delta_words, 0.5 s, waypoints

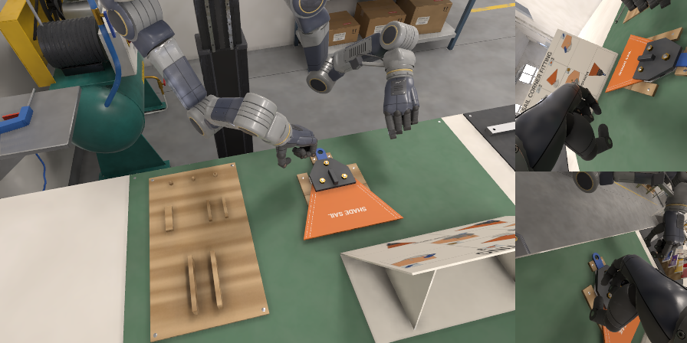R 72 628 530, 8 99 -12, 74 2 67, 10, tips 18 29 106, 18 65 108, 6 43 74, -10 40 66, -21 39 59. L 330 605 592, 24 93 -29, 32 20 92, 9, tips 18 -30 106, 18 -64 108, 6 -43 74, -10 -40 66, -21 -39 60. Base. Camera 699, -3 78 62, 100 3 0

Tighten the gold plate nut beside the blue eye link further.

R right 94 down 29 away 32 tipaway 6 ccw 20 tipleft 6 open 1t500500501i500500500m500500500r500500499l500500500 L right 4 up 1 away 3 tipaway 0 open 1t500500500i500500500m500500500r500500500l500500499 B500500500
